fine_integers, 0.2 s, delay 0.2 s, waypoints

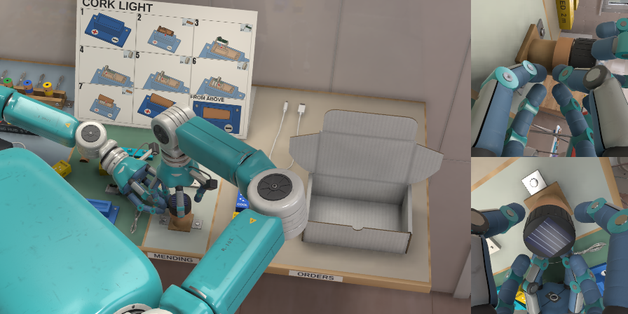R 382 72 79, 0 1 -100, -80 60 0, 60, tips 0 -36 123, 37 0 123, 0 37 123, -37 0 123. L 371 114 38, 14 -94 -31, 73 -12 68, 13, tips 0 13 123, 13 0 124, 0 -13 124, -13 0 124. Base. Camera -279 -766 1320, 48 49 -72, 72 -69 1
38202,7241,7908,-13962,28101,68,6005,0,-3647,12312,3679,0,12318,0,3699,12325,-3660,0,12298,37092,11355,3769,17114,8549,-4223,1283,0,1304,12335,1282,0,12358,0,-1319,12353,-1273,0,12361,0,0,0

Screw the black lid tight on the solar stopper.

38179,7314,7880,-20107,24029,-2,6030,0,-3560,12248,3645,0,12242,0,3687,12352,-3631,0,12223,37092,11341,3769,17116,8551,-4225,1316,0,1377,12328,1262,0,12363,0,-1332,12351,-1286,0,12359,-36,2,-1
